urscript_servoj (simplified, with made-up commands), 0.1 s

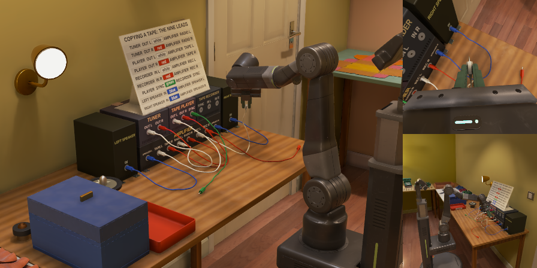R joints 8 16 86 -29 59 61, 530 -220 972, 29 -47 -84, -85 -53 0, 11. Torso joints 242. Base. Camera -775 1728 1738, 58 -74 -35, -79 -62 -1
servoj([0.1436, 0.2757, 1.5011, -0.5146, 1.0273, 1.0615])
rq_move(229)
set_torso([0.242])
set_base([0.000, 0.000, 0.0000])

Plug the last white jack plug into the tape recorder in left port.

servoj([0.1499, 0.2823, 1.4794, -0.4546, 0.9574, 0.8792])
rq_move(254)
